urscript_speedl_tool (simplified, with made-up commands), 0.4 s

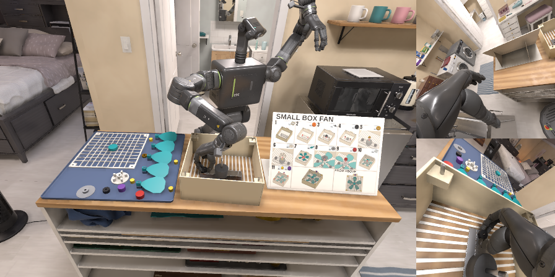R 4 604 702, 0 100 1, -91 -1 42, 19, tips 14 30 124, 24 63 125, 6 64 125, -10 42 57, -22 41 52. L 500 198 1159, 0 100 0, -40 0 92, 96, tips 15 12 123, 21 -106 124, 4 -106 125, -13 -107 122, -28 -104 102. Base. Camera 640, 2 55 84, 100 -3 0

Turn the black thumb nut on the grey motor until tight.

right: speedl(in_tool([0.000, 0.000, 0.000, 0.00, 0.00, 0.00]), a=5)
right: rq_move(192)
right: set_thumb([0.000, -0.019, 0.004])
right: set_index([0.001, 0.016, 0.003])
right: set_middle([-0.002, 0.014, 0.004])
right: set_ring([0.000, 0.000, 0.000])
right: set_little([0.000, 0.000, 0.000])
left: speedl(in_tool([-0.001, 0.000, 0.000, 0.00, 0.00, 0.00]), a=5)
left: rq_move(0)
left: set_thumb([0.000, 0.000, 0.000])
left: set_index([0.000, 0.000, 0.000])
left: set_middle([0.000, 0.000, 0.000])
left: set_ring([0.000, 0.000, 0.000])
left: set_little([0.000, 0.000, 0.000])
set_base([0.000, 0.000, 0.000])
